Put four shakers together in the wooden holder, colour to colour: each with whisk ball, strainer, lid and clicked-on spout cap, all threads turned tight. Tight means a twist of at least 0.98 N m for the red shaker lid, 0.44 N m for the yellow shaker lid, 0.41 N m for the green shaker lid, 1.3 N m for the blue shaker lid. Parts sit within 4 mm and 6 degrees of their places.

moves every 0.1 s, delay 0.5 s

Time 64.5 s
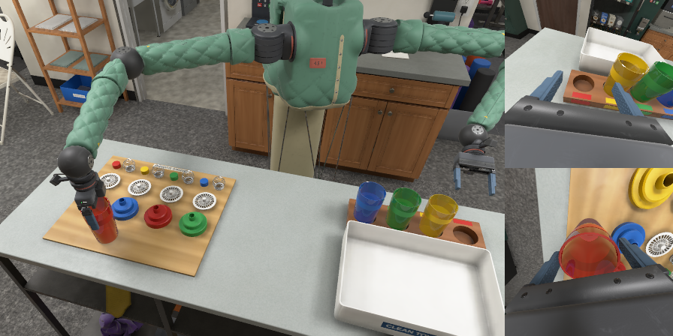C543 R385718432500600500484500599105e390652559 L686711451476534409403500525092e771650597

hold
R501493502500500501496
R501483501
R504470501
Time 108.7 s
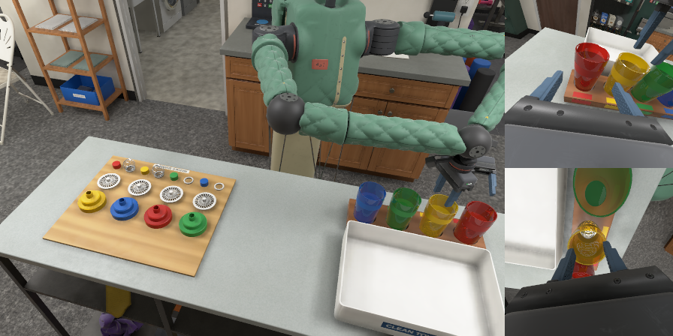C543 R647701438500600499484500599069e522641466 L687711451476534409403500525092e771651597

R448506516
R446506517
R446506516e453506512
R445506515e455503514
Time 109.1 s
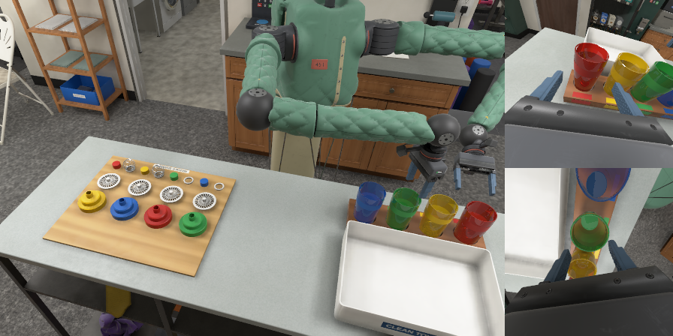C543 R625699444500600499484501599069e500641467 L687711451476534409403500525092e771651597

R446506515
R448506516
R448506516
R447506515
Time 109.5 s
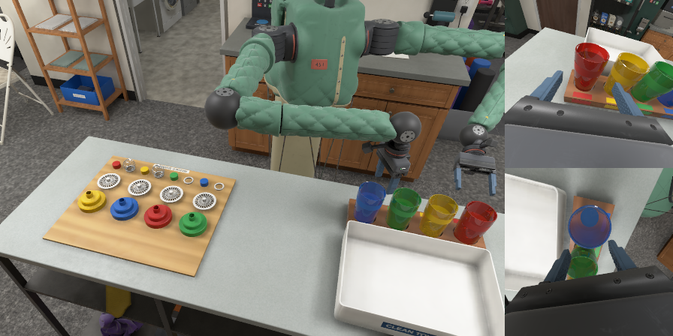C543 R602702451500600499484501599069e477643472 L687711451476534409403500525092e771651597

R447506515e455504526
R446505516
R448505516
R447506515
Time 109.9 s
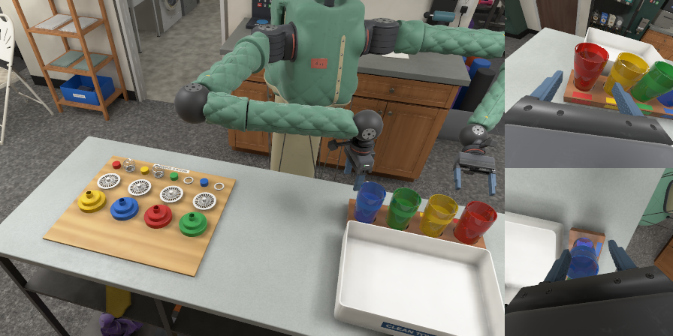C543 R579705458500600499484501599069e455644481 L687711451476534409403500525092e771650597

R448506515
R446506515e459505539
R446505516e461502542
R446505516e463503544 Le499499492
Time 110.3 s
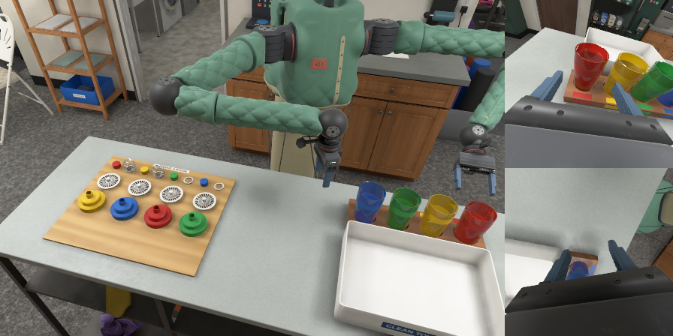C543 R556708464500600500484500599069e434646495 L687711451476534409403500525092e771651597

R448506515e465506545
R447505515e468503547
R447507516
R447505515
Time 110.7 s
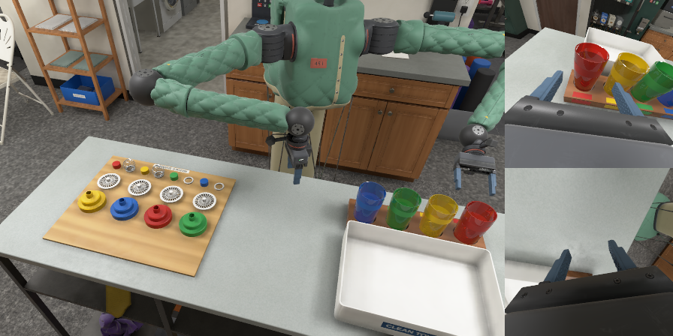C543 R533711471500600500484500599069e414648514 L687711451476534409403500525092e771651597

R447506515
R448506516
R448506516
R448505516
